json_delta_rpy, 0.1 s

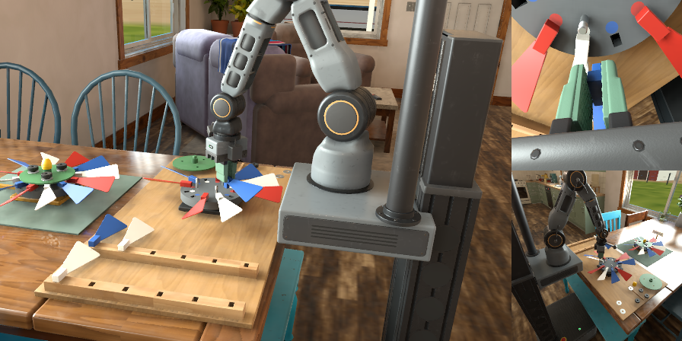R 354 -69 885, 1 -1 -100, -67 -74 0, 13. Base. Camera 78 1111 1353, 15 -92 -35, -98 -18 4

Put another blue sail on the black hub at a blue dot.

{"arm": {"position": {"x": -1.3, "y": -3.8, "z": -9.2}, "rotation": {"roll": -0.1, "pitch": 0.4, "yaw": 2.1}, "grip": 0.00}}
